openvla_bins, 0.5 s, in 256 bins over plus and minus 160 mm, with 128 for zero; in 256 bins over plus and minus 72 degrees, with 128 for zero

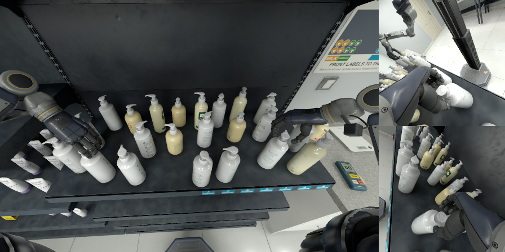R 353 40 523, 0 69 72, -79 -44 42, 48, tips 15 15 124, 21 78 125, 4 79 125, -12 79 122, -28 80 109. L -360 84 482, 1 69 73, -89 -32 32, 48, tips 15 -16 125, 21 -78 125, 4 -79 125, -12 -79 122, -28 -81 110. Base. Camera 595, 0 -69 -72

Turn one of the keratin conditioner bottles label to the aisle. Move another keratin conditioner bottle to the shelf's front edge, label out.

128 139 139 128 128 128 35 128 138 128 128 117 127 128 118 127 128 116 128 128 115 128 128 139 139 128 128 128 33 128 115 127 128 140 127 128 138 127 128 140 128 128 138 127 128 128 128
